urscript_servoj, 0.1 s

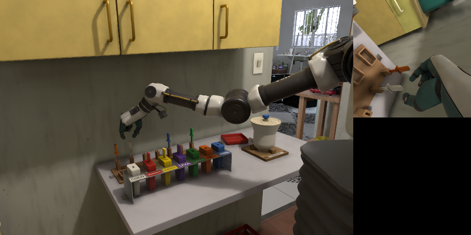R joints 55 23 47 28 -58 -55, 688 -471 147, 24 -35 -91, 88 48 6, 15, tips 15 26 124, 15 69 125, 6 43 74, -10 40 66, -22 39 60. Torso joints 386. Base. Camera 465 527 517, 2 -96 -28, -100 -1 -3
servoj([0.9612, 0.4065, 0.8161, 0.4882, -1.0183, -0.9603])
rq_move(215)
set_thumb([0.015, 0.026, 0.124])
set_index([0.015, 0.069, 0.125])
set_middle([0.006, 0.043, 0.074])
set_ring([-0.010, 0.040, 0.066])
set_little([-0.022, 0.039, 0.060])
set_torso([0.386])
set_base([0.000, 0.000, 0.0000])

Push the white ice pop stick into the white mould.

servoj([0.9622, 0.4053, 0.8114, 0.4869, -1.0130, -0.9628])
rq_move(213)
set_thumb([0.015, 0.025, 0.124])
set_index([0.015, 0.069, 0.126])
set_little([-0.021, 0.039, 0.060])
set_base([0.000, 0.000, 0.0001])
